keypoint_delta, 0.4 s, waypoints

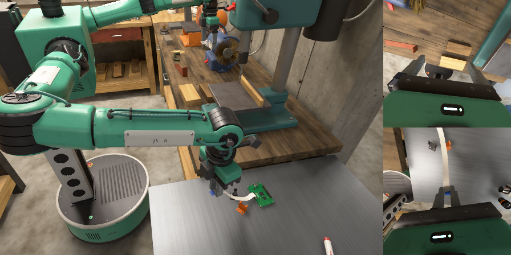R 64 518 377, -1 100 0, 51 0 -86, 16. L 80 388 1125, 0 100 0, 34 0 -94, 110. Camera 680, 0 63 77, 100 0 0

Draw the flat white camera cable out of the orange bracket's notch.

R472528518507499498494499501 L500500500500500500500500500
